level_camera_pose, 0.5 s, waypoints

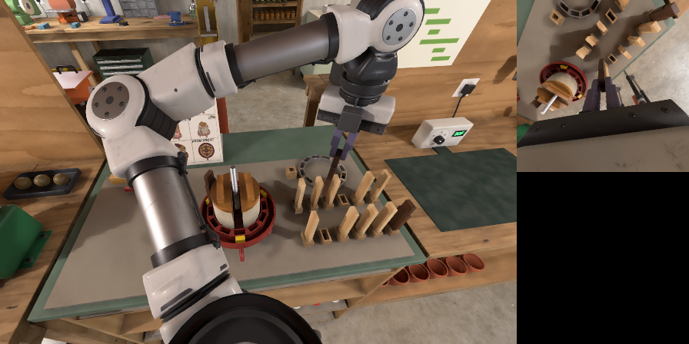R 165 288 337, 1 100 1, 90 0 -44, 11. Base. Camera 1469, 0 72 70, 100 0 0
R541572334501600501590500456011 B500500500

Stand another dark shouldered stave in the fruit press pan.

R516571324500600500540501408000
